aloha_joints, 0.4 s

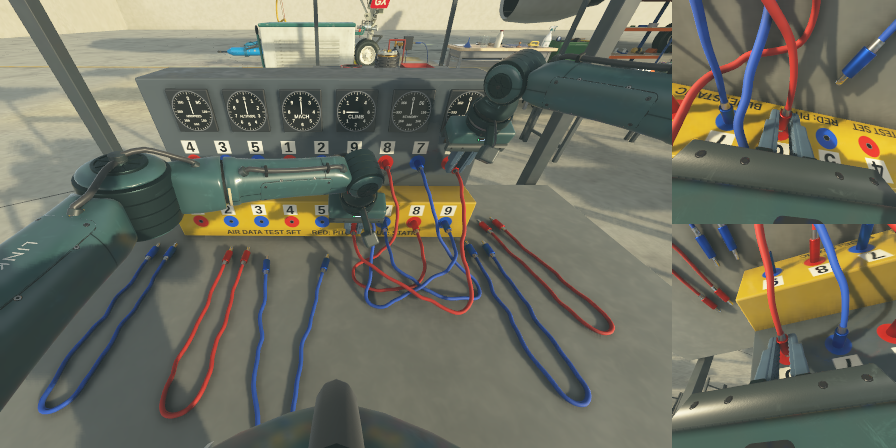R joints 110 40 -106 75 91 -71 36, 634 -266 182, 42 0 -91, 1 100 0, 14. L joints 91 4 -98 74 69 -75 74, 568 -40 57, 42 0 -91, 1 100 0, 14. Torso joints 356. Base. Head 0 40. Camera 113 0 444, 77 0 -64, 0 -100 0
[1.582, 0.075, -1.703, 1.298, 1.199, -1.312, 1.292, 0.13, 1.911, 0.701, -1.843, 1.315, 1.586, -1.232, 0.631, 0.13, 0.356, 0.000, 0.000, 0.000, 0.001, 0.691]

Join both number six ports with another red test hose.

[1.577, 0.067, -1.700, 1.262, 1.199, -1.301, 1.264, 0.00, 1.899, 0.679, -1.837, 1.270, 1.587, -1.222, 0.608, 0.00, 0.356, 0.000, 0.000, 0.000, 0.000, 0.690]
